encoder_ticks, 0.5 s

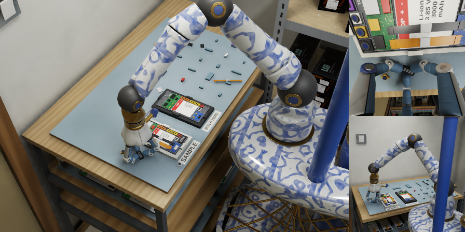R joints -2 42 40 102 -35 49 -80, 460 248 15, 0 0 -100, -75 66 0, 18, tips 0 -18 133, 15 8 133, -14 8 133. Torso joints 486. Base. Camera -15 966 1120, 29 -61 -74, -91 -40 -3
2023,2530,2506,3209,1646,2606,1143,18,0,-18,133,15,8,133,-14,8,133,486,0,0,2048

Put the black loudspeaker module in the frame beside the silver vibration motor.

2061,2471,2522,3247,1685,2614,1157,14,0,-17,132,13,7,131,-12,7,131,486,0,0,2048
